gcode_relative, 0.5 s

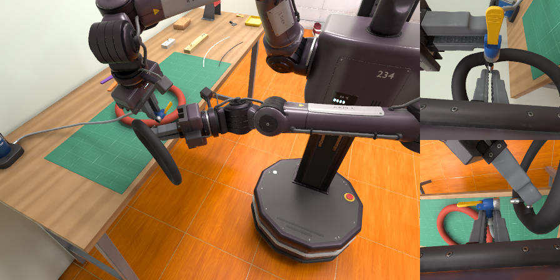R 452 -454 179, -29 -4 -96, 96 -6 -29, 10. L 504 -423 158, 55 -82 -13, -23 0 -97, 5. Camera 822 -107 564, -63 -33 -71, -44 90 -3

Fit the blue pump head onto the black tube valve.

T1 G91 G1 X0.5 Y2.2 Z-0.2 A0.0 B0.0 C0.0 S0.3
T2 G91 G1 X0.0 Y0.0 Z0.0 A0.0 B0.0 C0.0 S0.1
